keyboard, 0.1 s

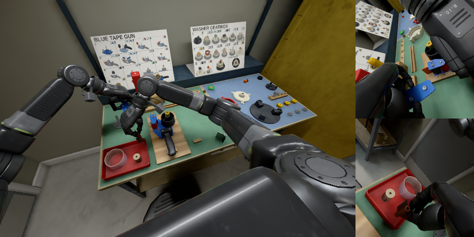R -175 453 284, 0 100 0, -79 0 -61, 0, tips 15 42 124, 24 53 126, 6 54 125, -10 43 56, -22 42 51. L -248 422 406, 0 100 0, -84 0 -55, 18, tips 16 -24 107, 17 -68 108, 6 -45 65, -10 -42 58, -22 -41 53. Base. Head -22 51. Camera 578, 0 78 63, 100 0 0

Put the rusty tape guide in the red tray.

R> a5 f6 s7 e1 thumb 0 2 -1 index 0 -1 0 L> x4
